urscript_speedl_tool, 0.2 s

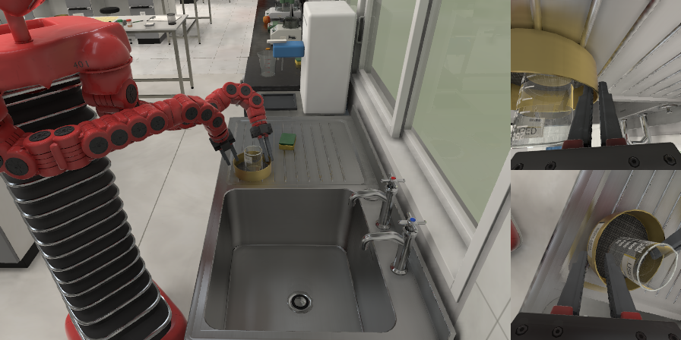R -111 764 1180, 23 93 29, 90 -32 31, 24. L 31 799 1235, 24 75 -62, 93 -1 36, 7. Camera 1732, -2 57 82, 100 3 0

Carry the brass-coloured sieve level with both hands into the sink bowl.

speedl(in_tool([-0.008, 0.006, 0.074, -0.01, -0.02, -0.12]), a=5) # right
rq_move(180) # right
speedl(in_tool([0.000, 0.000, 0.000, 0.00, 0.00, 0.00]), a=5) # left
rq_move(255) # left
